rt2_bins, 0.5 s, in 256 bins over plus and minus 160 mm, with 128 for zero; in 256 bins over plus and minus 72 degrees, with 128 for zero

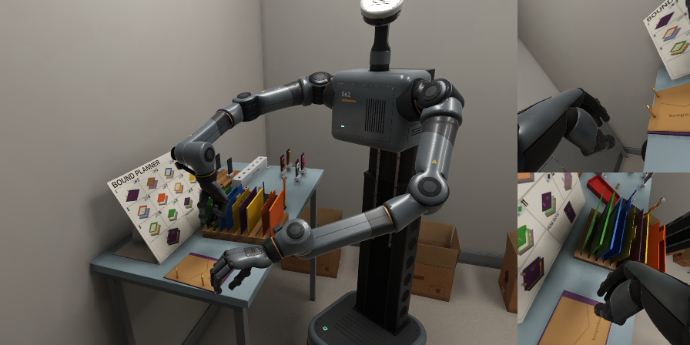R 641 -194 126, 46 15 -88, -87 -15 -48, 12, tips 17 33 124, 25 62 124, 6 61 125, -13 40 67. L 734 40 78, 42 -28 -86, -81 32 -50, 26, tips 17 -26 124, 25 -68 125, 6 -68 125, -14 -68 121. Base. Camera 1095 661 639, -58 -74 -35, -77 63 -5

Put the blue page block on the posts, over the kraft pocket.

0 98 107 165 130 146 97 230 128 125 128 128 128 129 128 129 128 128 128 129 128 128 128 128 128 128 187 128 128 128 128 128 128 128 128 128 128 128 128 128 128 128
